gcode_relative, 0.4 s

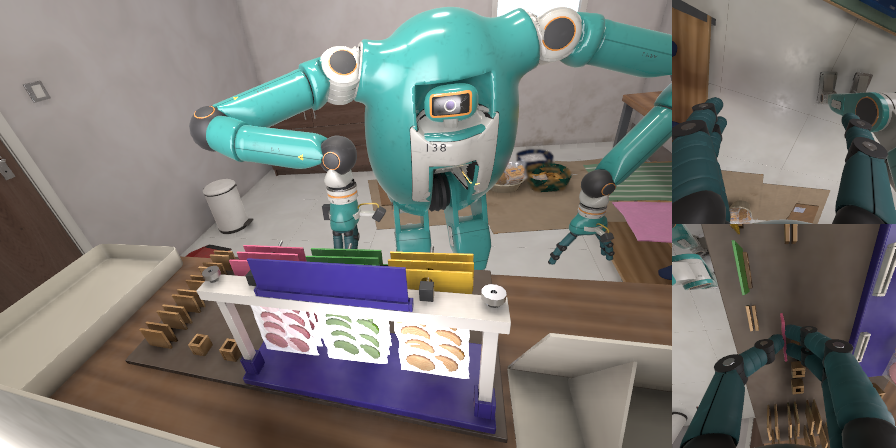R 326 -271 846, 9 -4 -100, 96 -27 10, 0, tips 0 -8 145, 12 8 147, -12 8 146. L 117 364 589, 0 0 -100, -1 -100 0, 126, tips 0 75 145, 12 -74 147, -12 -74 147. Base. Camera 909 -218 1298, -85 -10 -52, -1 98 -18

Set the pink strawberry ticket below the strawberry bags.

T1 G91 G1 X61.0 Y-58.8 Z5.7 A-5.9 B-12.4 C0.6 S0.0
